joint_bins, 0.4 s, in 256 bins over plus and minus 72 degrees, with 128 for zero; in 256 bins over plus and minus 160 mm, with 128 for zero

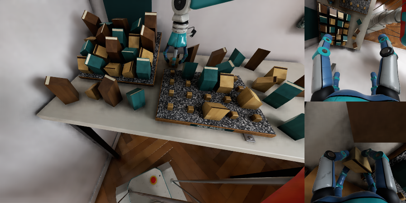R joints 60 44 -68 64 -102 74 66, 549 -316 26, 0 0 -100, -81 58 0, 44, tips 0 -29 123, 28 0 123, 0 29 123, -28 0 123. L joints 129 26 -84 54 -53 106 -95, 448 14 515, 0 0 -100, -89 -45 0, 126, tips 0 73 123, 73 0 123, 0 -73 123, -73 0 123. Torso joints 494. Base. Head -23 50. Camera 148 -30 283, 59 -25 -77, -39 -92 0

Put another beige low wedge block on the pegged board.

128 129 128 130 128 128 129 46 128 147 118 102 128 111 128 101 111 155 128 111 128 128 128 128 128 128 128 255 128 128 128 128 128 128 128 128 128 128 128 128 128 128 128 128 128 128
